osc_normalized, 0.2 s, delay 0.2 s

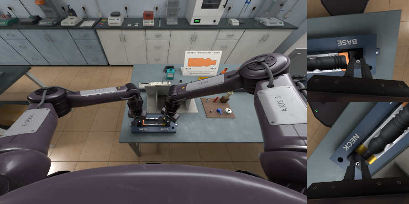R 448 -104 68, 0 0 -100, 66 75 0, 15. L 449 97 69, 1 0 -100, 17 99 0, 15. Base. Head 0 53. Camera 131 0 720, 59 0 -80, 0 -100 0

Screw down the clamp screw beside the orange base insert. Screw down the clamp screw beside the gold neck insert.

[0.000, 0.000, 0.000, 0.000, 0.000, 0.000, 1.00, 0.000, 0.001, -0.003, 0.000, 0.000, 0.000, 0.99, 0.000, 0.000, 0.000, 0.000, 0.000]
